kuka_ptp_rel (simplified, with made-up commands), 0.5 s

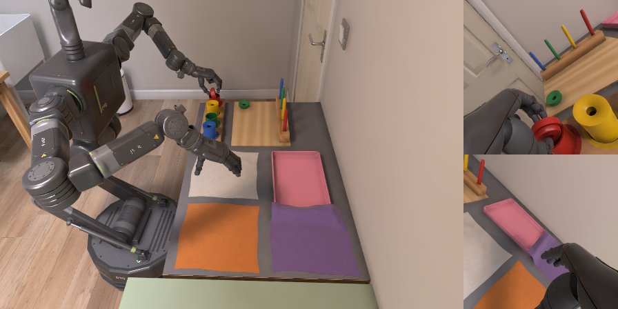R joints 99 61 -86 106 76 -66 33, 530 -261 212, 0 0 -100, 97 26 0, 96, tips 15 -12 123, 21 106 124, 4 106 125, -13 107 122, -28 104 102. L joints 26 96 -49 139 13 -54 92, 389 373 96, 27 6 -96, -94 -20 -28, 30, tips 15 -25 124, 23 -70 125, 6 -70 125, -10 -41 65, -22 -39 59. Torso joints 252. Base. Camera 696 -934 891, -13 73 -67, 99 14 -4

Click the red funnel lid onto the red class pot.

L: PTP_REL {A1 0.24, A2 -0.54, A3 1.04, A4 -0.14, A5 4.01, A6 -1.13, A7 -2.05}
L: GRIP(24.9)
L: SET_thumb({thumb_x 0.2, thumb_y -3.1, thumb_z 0.6})
L: SET_index({index_x 0.2, index_y 3.1, index_z 0.0})
L: SET_middle({middle_x 0.0, middle_y 2.8, middle_z 0.0})
L: SET_ring({ring_x 0.1, ring_y 0.3, ring_z 1.2})
